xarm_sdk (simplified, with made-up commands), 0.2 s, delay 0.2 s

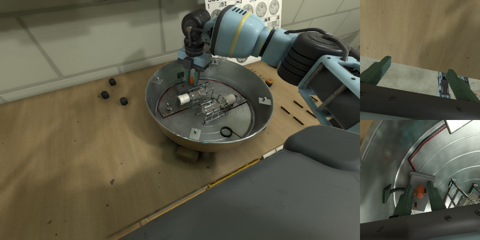R 628 -297 33, 1 0 -100, -87 -48 -1, 29. L 342 412 149, 0 -1 -100, 0 -100 1, 110. Base. Head -26 52. Camera 193 -33 413, 56 -27 -78, -43 -90 0
right.set_servo_cartesian([627.5, -296.6, 33.3, -179.7, -0.3, -61.0])
right.set_gripper_position(221)
left.set_servo_cartesian([342.2, 411.8, 149.0, 179.4, 0.1, 0.1])
left.set_gripper_position(850)
base.move(0.0, 0.0, 0.0)
head.move(-25.7, 51.7)

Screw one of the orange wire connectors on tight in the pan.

right.set_servo_cartesian([627.6, -296.7, 33.3, -179.9, 0.0, -7.4])
left.set_servo_cartesian([342.2, 411.8, 149.0, 179.4, 0.0, 0.1])
head.move(-25.6, 51.7)
